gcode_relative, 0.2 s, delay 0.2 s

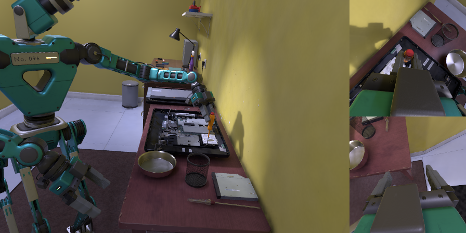R 581 -27 86, 48 57 -67, 72 -69 -6, 94. L 523 543 160, 70 -17 -70, -23 -97 1, 24. Camera 1057 -265 549, -63 68 -38, 71 70 8

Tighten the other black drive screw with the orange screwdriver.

T1 G91 G1 X0.0 Y-0.1 Z0.0
T2 G91 G1 X0.3 Y0.3 Z1.0 A-0.1 B0.0 C-4.0 S0.0
